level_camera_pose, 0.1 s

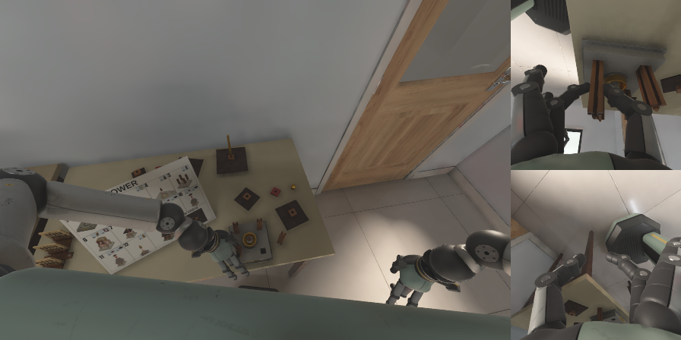R 437 736 97, -1 100 0, -37 0 -93, 30, tips 0 -25 145, 23 101 131, 0 23 146, -23 100 131. L -65 758 185, 42 91 5, -18 3 98, 14, tips 0 17 144, 23 -78 145, 0 -14 146, -23 -77 145. Base. Camera 849, 0 82 57, 100 0 0
R609684274499600500463500407030t500500500i500500500m500500500r500500500 L484689296542591505482503598014t500500500i500500500m500500500r500500500 B500500500

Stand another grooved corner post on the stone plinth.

R609684274499600500463500407029i500502498r500503497 L484692296541591506482502598000t500480491m500528486
